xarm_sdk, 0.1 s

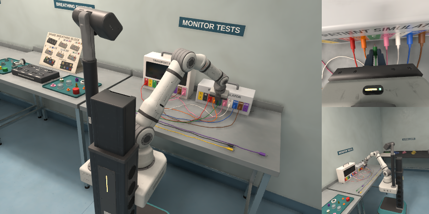R 668 -259 880, 42 -1 -91, -3 -100 0, 11. Base. Camera -748 -417 1557, 82 32 -47, 40 -91 7
arm.set_servo_cartesian([667.9, -258.6, 880.2, -179.9, -24.6, -2.0])
arm.set_gripper_position(84)
base.move(0.0, 0.0, 0.0)

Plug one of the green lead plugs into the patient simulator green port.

arm.set_servo_cartesian([669.6, -258.9, 880.2, -179.9, -24.6, -2.0])
arm.set_gripper_position(1)
base.move(0.2, 0.0, 0.0)
